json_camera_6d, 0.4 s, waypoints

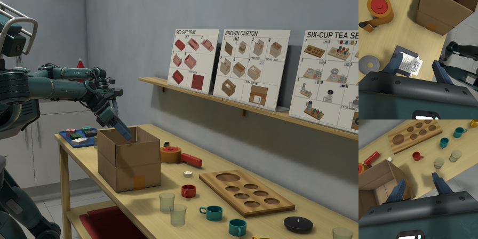R -185 51 1478, 65 71 26, 15 22 -96, 70. L -344 -30 2005, 27 94 -21, -81 10 -58, 77. Base. Camera 616, 1 -98 -21
{"right": {"position": [-0.185, 0.051, 1.478], "rotation": [0.743, -0.669, -0.035, 0.151, 0.218, -0.964], "gripper": 0.070}, "left": {"position": [-0.344, -0.030, 2.005], "rotation": [0.520, -0.328, -0.789, -0.810, 0.105, -0.577], "gripper": 0.077}, "base": [0.000, 0.000, 0.000]}

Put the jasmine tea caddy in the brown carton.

{"right": {"position": [-0.185, 0.051, 1.478], "rotation": [0.743, -0.669, -0.034, 0.151, 0.217, -0.965], "gripper": 0.070}, "left": {"position": [-0.395, -0.001, 2.135], "rotation": [0.563, -0.330, -0.757, -0.774, 0.111, -0.624], "gripper": 0.077}, "base": [0.000, 0.000, 0.000]}
